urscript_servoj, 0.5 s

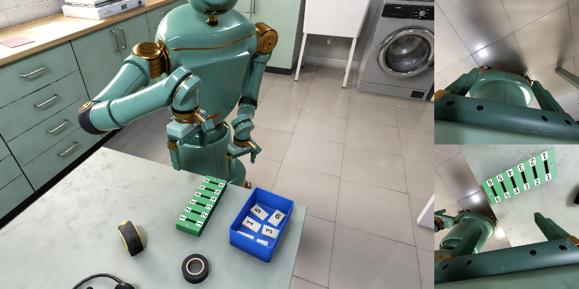R joints 93 50 -54 112 149 -151 91, 529 -259 850, 0 1 -100, 48 -88 0, 110. L joints 13 -3 -40 113 46 -140 91, 346 32 539, -1 0 -100, 0 -100 0, 110. Torso joints 119. Camera 1109 -470 1349, -71 36 -61, 47 88 -2
servoj([1.6197, 0.8736, -0.9423, 1.9492, 2.6074, -2.6378, 1.5904]) # right
rq_move(0) # right
servoj([0.2196, -0.0602, -0.6999, 1.9729, 0.7981, -2.4453, 1.5870]) # left
rq_move(0) # left
set_torso([0.119])

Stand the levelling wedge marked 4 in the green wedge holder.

servoj([1.8562, 0.9153, -1.0330, 1.9867, 2.7730, -2.6541, 1.6643]) # right
servoj([0.2182, -0.0683, -0.7161, 2.0338, 0.7764, -2.4840, 1.6044]) # left
set_torso([0.078])
